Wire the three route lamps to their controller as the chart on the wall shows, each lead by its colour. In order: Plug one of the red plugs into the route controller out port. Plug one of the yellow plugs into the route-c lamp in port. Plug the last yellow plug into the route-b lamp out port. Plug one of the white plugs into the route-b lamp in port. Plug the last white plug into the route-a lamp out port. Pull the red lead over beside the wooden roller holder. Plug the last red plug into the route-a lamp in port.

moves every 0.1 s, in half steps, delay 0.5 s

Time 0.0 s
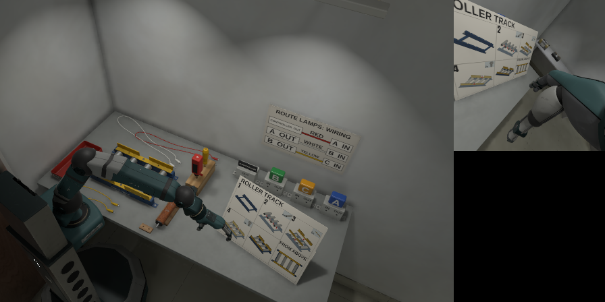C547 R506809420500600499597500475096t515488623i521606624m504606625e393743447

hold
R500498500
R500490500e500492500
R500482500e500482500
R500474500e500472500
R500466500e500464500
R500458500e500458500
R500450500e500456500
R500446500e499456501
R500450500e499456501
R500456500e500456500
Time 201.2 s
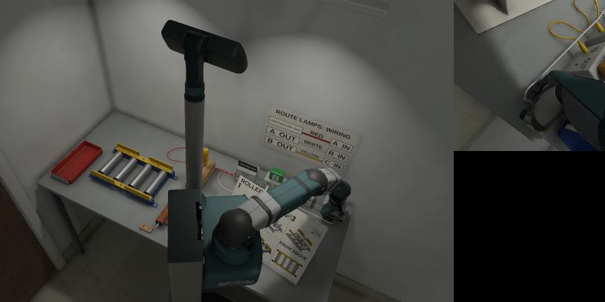C547 R652861470560577479431563536000t518536606i519556608m507545563e589743434

hold
R505498506
R504498507
hold
hold
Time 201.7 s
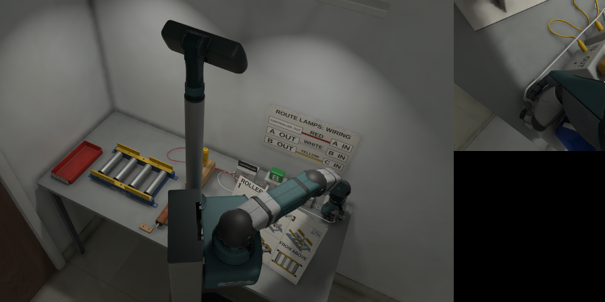C547 R652861471560577480431563535000t518536606i519556608m507545563e589745435

hold
R505498504t500516491i503484490
R506498508500498500500t501517490i504484489
R508496512501492497500
R508496512501488497500t500517490
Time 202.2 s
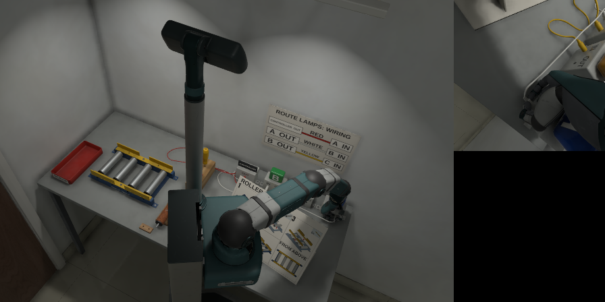C547 R652861472560577480430563534000t519536606i519556608m507545563e589745435

R508494512501484497500
R508494512501484497500
R508492512503486496500
R507492514501490497500
R506494512501494497500
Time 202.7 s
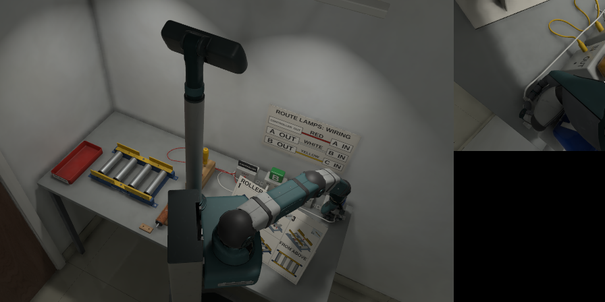C547 R653861472561577481430563533000t520536606i519556608m507545563e589746435

hold
R506496512
R507496514500500500500
hold
R507494514
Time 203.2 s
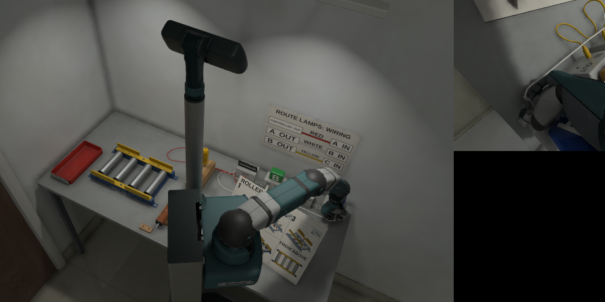C547 R653861474564576489428565524000t520536606i519556608m507545563e589744435

hold
hold
R503496505
R499496498
R496496493
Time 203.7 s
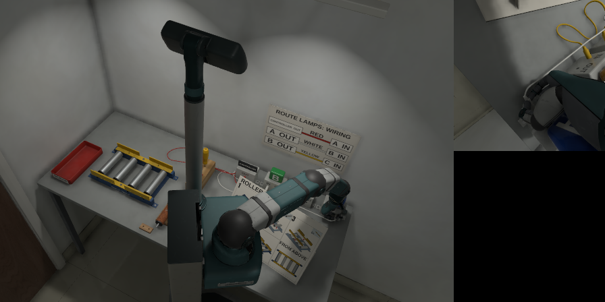C547 R654861474564576490427565524000t521536606i519556608m507545563e588745435

R495496489500502500500
hold
R496498493i504482488
hold
hold
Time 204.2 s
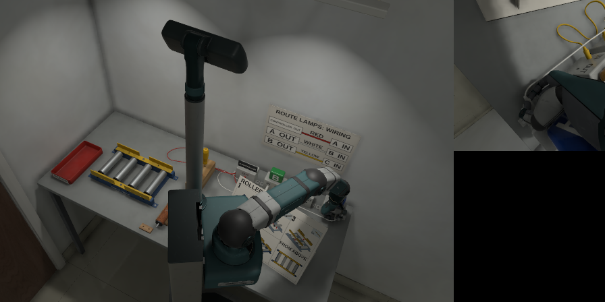C547 R653861474565576490428565524000t520536606i518556608m507545563e589743435

R495500496500500500500
hold
R499498498
hold
hold
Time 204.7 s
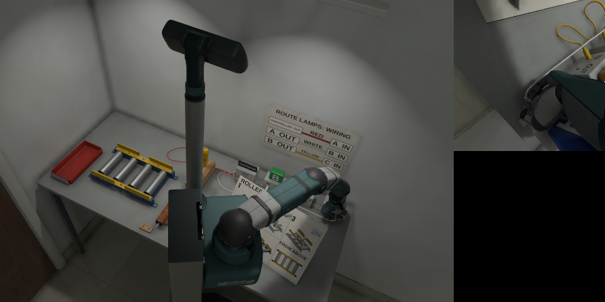C547 R653860473565576490428565524000t518536606i518556609m507545563e589742435

hold
R500500500
hold
R499498498
hold
Rt502518489
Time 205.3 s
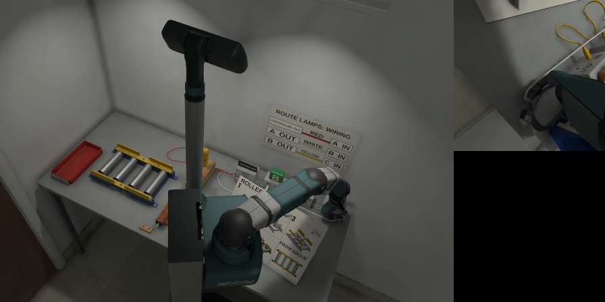C547 R653860473565576489428565525000t518536606i518556609m507545563e589742435

Rt501515491i503485490m500500501
Rt500506498i501495495m500499505
Rt499496501i499505499m500499509
Rt499493500i499508499m500501507
Rt499492501i499508500m500500502
Rt500495500m500500502
Ri500502500
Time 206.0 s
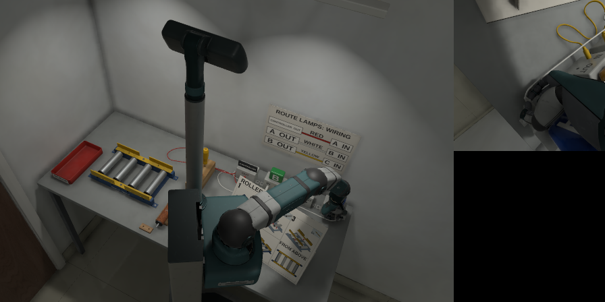C547 R654860473565576489428565525000t518536606i519556609m507545563e589743435

Rm500500503
Ri500499500
hold
R500500500
hold
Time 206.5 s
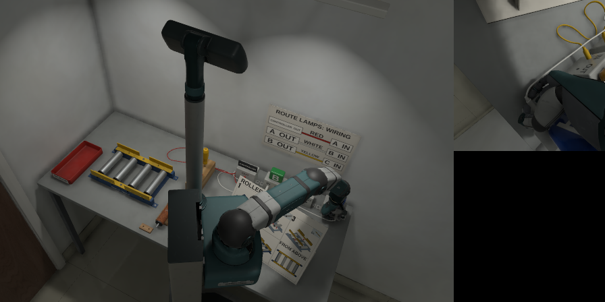C547 R653860473565576489428565524011t517529607i517566608m507544571e589742435

hold
R492490497
R478474491
R458456497502502499500
R440446506504508498500
R425446521505512497500
R415456531508516498500
R407464539508518498500
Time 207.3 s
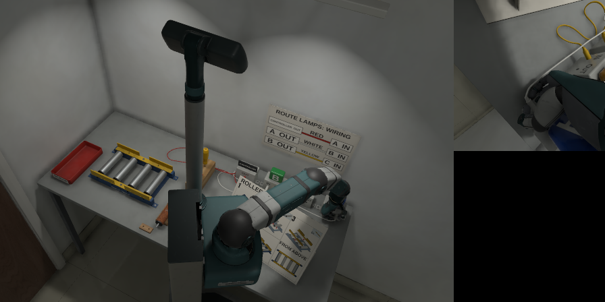C547 R653860473565576489428565524011t518528607i517565608m507544574e589741435

R403470543511518499500
R402472546511518499500
R402474546512518501500
R403476548512518501500
R404478549513518503500
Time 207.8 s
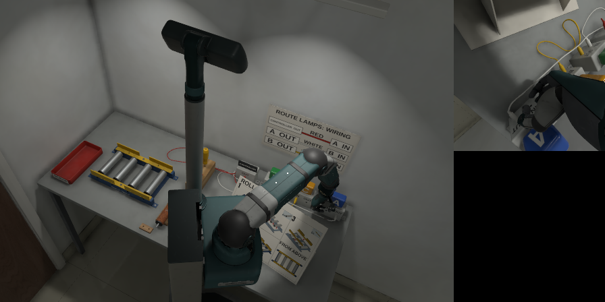C547 R637847476565575488432565533011t518528607i517565608m507544574e583719439

R404478549513518503500
R404478549513516504500
R403480552514518506500
R404480554514518506500
R403482552515518508500
